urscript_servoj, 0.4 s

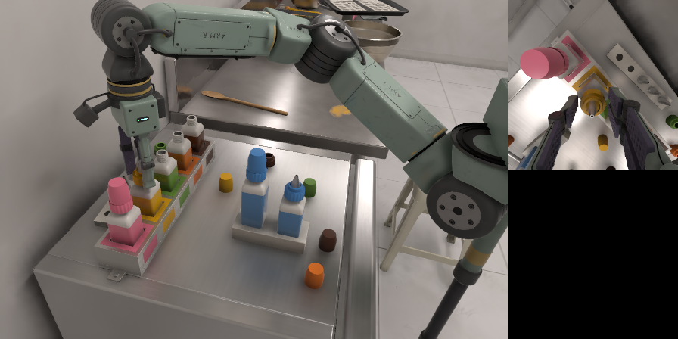R joints 31 118 -88 75 -63 99 -2, 781 103 135, 0 1 -100, 75 -66 0, 44. Torso joints 571. Base. Camera 466 581 538, 19 -79 -58, -96 -26 5
servoj([0.5440, 2.0576, -1.5273, 1.3135, -1.1030, 1.7218, -0.0263])
rq_move(162)
set_torso([0.571])
set_base([0.000, 0.000, 0.0000])

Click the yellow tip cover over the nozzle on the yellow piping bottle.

servoj([0.5391, 2.0814, -1.5095, 1.2793, -1.0884, 1.7587, -0.0485])
set_base([0.000, 0.000, 0.0002])
